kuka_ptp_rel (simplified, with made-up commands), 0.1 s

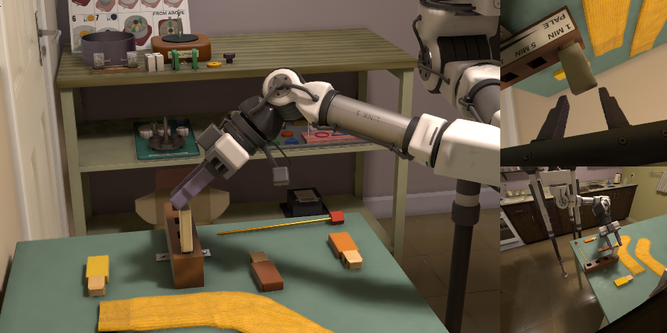R joints -90 81 85 131 130 66 -36, 737 165 980, 75 6 -65, 9 98 20, 44. Torso joints 642. Base. Camera 808 1263 1445, -15 -92 -36, -99 17 -2

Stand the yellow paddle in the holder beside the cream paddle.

PTP_REL {A1 3.82, A2 3.54, A3 1.07, A4 -2.66, A5 -2.55, A6 2.01, A7 4.71}
GRIP(58.7)
